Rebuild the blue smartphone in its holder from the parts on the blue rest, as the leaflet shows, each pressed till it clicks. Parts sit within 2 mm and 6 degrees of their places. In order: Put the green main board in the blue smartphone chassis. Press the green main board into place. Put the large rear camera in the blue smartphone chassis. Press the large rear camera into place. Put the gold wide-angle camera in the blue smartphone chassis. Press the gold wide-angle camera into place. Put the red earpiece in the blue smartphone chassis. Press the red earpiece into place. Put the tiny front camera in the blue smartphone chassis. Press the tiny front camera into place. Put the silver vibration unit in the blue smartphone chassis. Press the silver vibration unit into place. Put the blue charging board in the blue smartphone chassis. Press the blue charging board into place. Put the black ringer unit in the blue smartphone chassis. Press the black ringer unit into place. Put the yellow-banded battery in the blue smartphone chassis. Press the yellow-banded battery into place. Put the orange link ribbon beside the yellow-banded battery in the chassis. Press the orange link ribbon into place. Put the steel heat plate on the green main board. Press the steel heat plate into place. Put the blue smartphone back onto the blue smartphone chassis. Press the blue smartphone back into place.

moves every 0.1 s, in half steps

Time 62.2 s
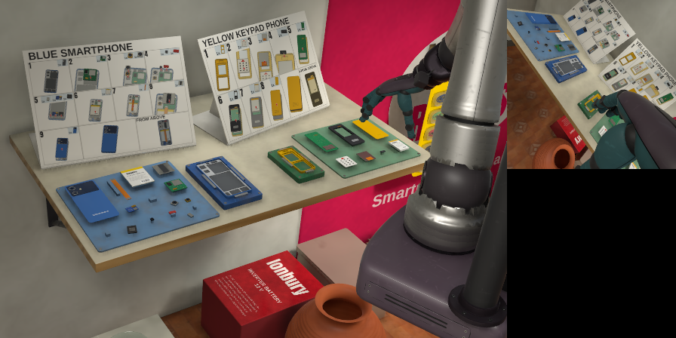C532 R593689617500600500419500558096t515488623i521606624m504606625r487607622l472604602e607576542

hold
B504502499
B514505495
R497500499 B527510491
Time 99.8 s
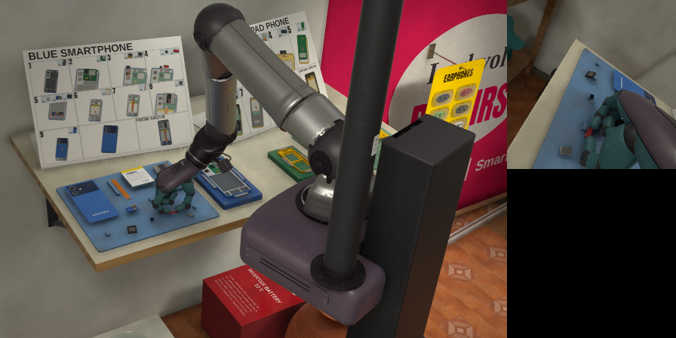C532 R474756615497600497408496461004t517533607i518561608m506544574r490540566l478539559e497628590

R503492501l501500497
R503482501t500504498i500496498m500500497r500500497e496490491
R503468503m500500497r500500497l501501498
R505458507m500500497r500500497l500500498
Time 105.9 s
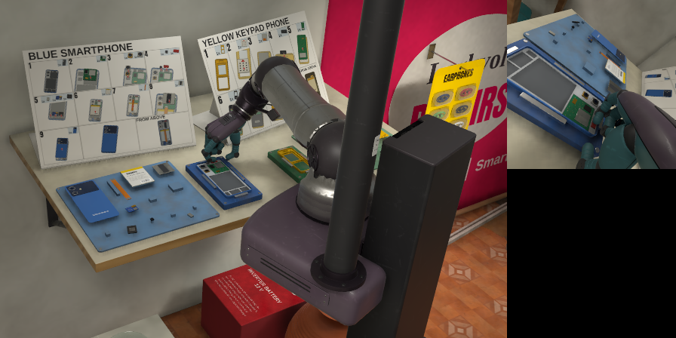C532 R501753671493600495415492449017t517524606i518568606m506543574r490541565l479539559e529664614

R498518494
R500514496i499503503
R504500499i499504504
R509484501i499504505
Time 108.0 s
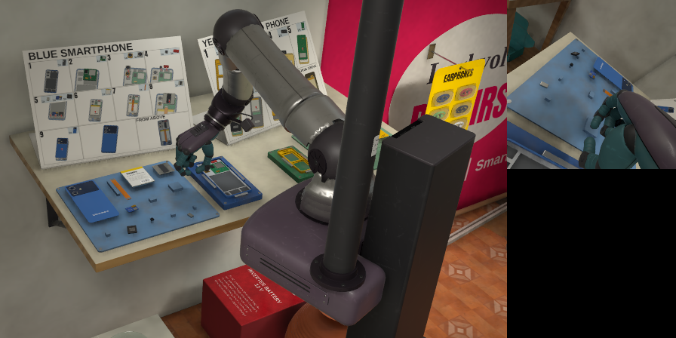C532 R483746640494600496414493449005t518532606i518560607m506543574r490541565l479539559e505633598

R438498382t500503499i500497499m500500499r500500499l500500499e454452440
R436498383t500500501i500502501m500500502r500500502l500500501e458456439
R438498382e460458438
R440498386
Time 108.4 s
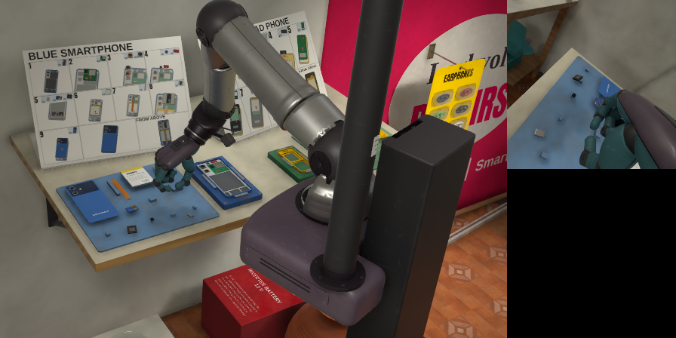C532 R472745621495600496414493449003t518533606i518560607m506543574r490540566l479539559e498625588

R447502398499500498500
R455508416
R472516442
R485520465
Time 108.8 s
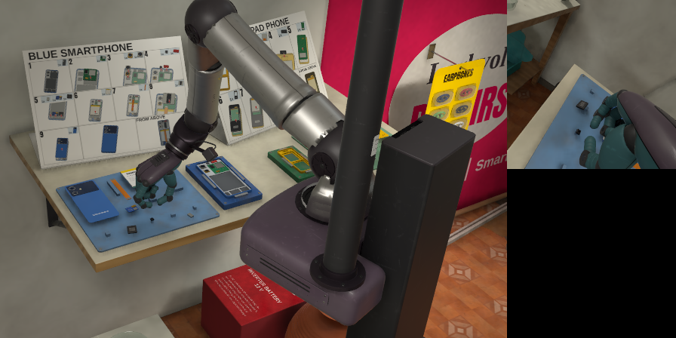C532 R463747606496600496414494449004t518533606i518561608m506543574r490540566l479539559e493621581

R494516485
hold
hold
hold
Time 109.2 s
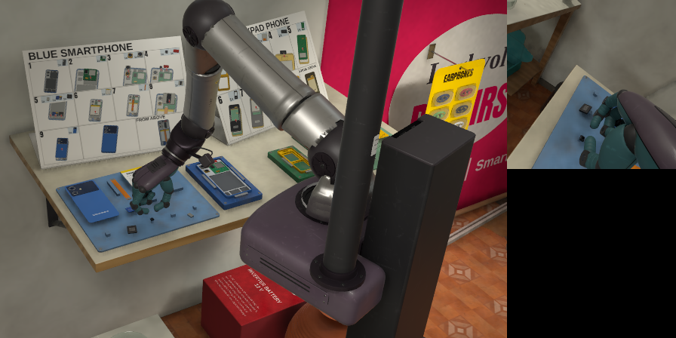C532 R462749604496600496414494449004t518533606i518561608m506543574r490540566l479539559e493622581

hold
hold
hold
R503500501
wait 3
R504508500503498501500
R504520500
R504526500
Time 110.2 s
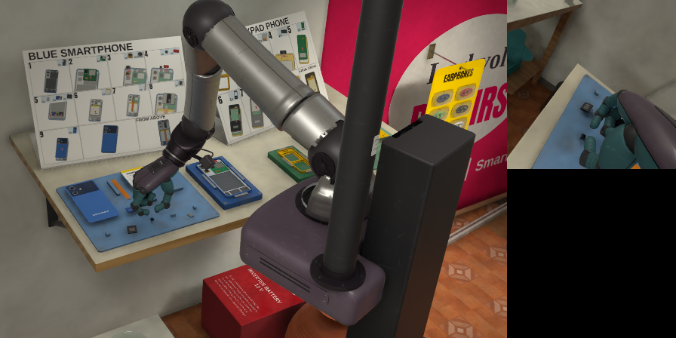C532 R463750604495600497415494448004t518533606i518561608m506543574r490540566l479539559e493623582

R502524499500498500500
R502518499e493520503
R502512499e492518501
R502506499
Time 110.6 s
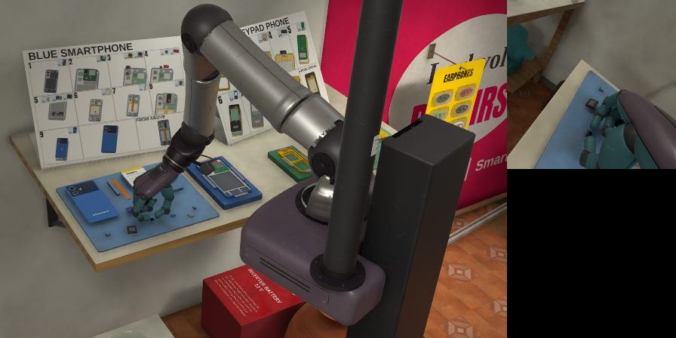C532 R463754604496600497415494447004t518533606i518561608m506543574r490540566l479539559e492627583

R502502499
hold
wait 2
Rt500505500i500495500
hold
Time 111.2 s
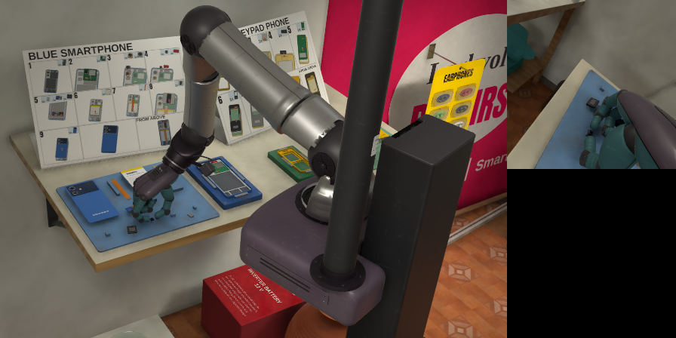C532 R463754604495600497415494447003t518534606i518560608m506543574r490540566l479539559e491627583

Ri500495500
Ri501495500
Rt500497500i500499500
Rt500499499i500497498m500500499r500500498l500500499
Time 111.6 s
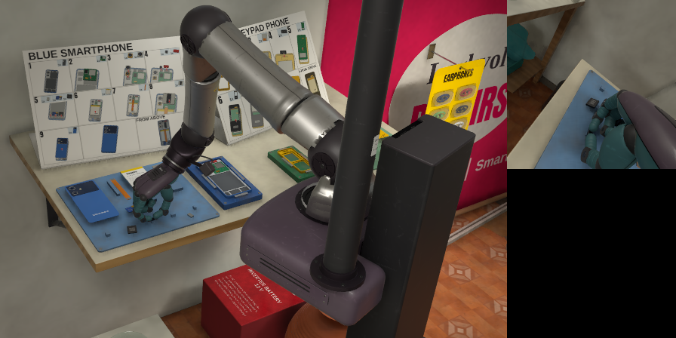C532 R463754604495600497415494447000t517536606i519555609m506543574r490540566l479539559e491627583

Rt500501498i500497497m500500497r500500497l501500497
Rt501504498i501496498
R502494499m500500497r500500497
R503488501m500500497r499500497l500500498
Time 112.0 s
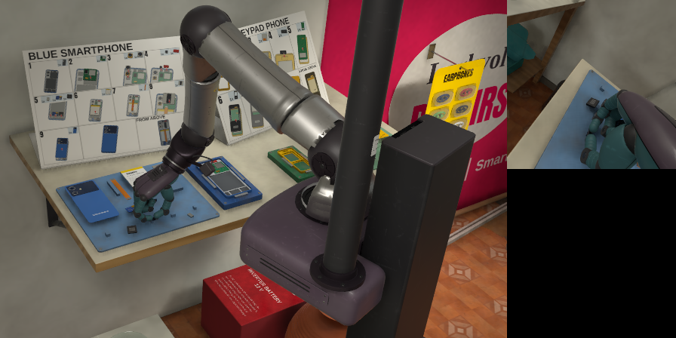C532 R463754604496600497415494447000t518536606i519554607m506544571r491540563l479539557e491627583

R503476503t500504499m500500497l500500498
R505464509m500500497r500500497l500500498
R514458525m500500497l500501498
R525460548
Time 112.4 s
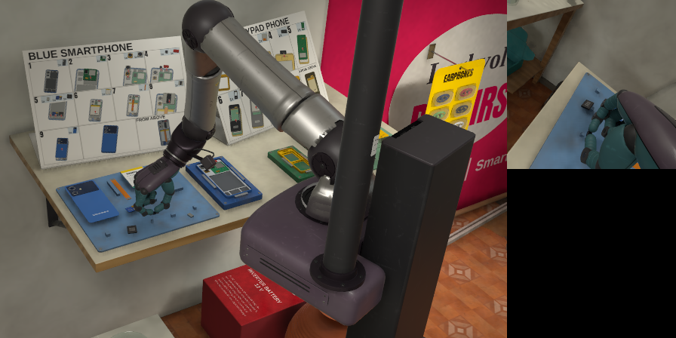C532 R464750606495600497415494447000t518536606i519554608m506544567r490540560l479539554e493623582

R537470574502500499500m500500497r500501498e519502523
R545482596m500501498l500501499e522520536
R551492607501500497500e524534547
R554496614r499501499l500501499e531540553
